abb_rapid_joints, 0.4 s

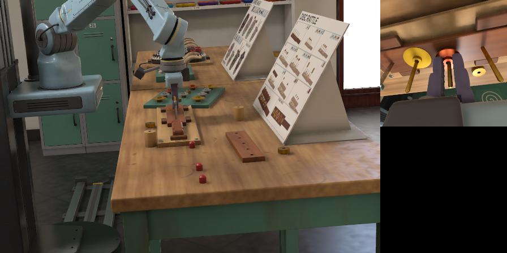R joints 47 58 -16 66 -3 68 -82, 439 -533 50, 0 0 -100, 0 -100 0, 12. Torso joints 505. Base. Camera 397 -2209 405, 5 97 -25, 100 -6 -6
MoveAbsJ [47.1,57.8,-15.6,66.0,-3.3,68.3,-82.5], vmax, fine, tool0;
g_MoveTo 11.9;
Set_torso [505.2];
Set_base [0.0,0.0,0.0];

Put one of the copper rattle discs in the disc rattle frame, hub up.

MoveAbsJ [47.2,58.7,-15.3,66.3,-2.6,66.7,-82.1], vmax, fine, tool0;
g_MoveTo 0.2;
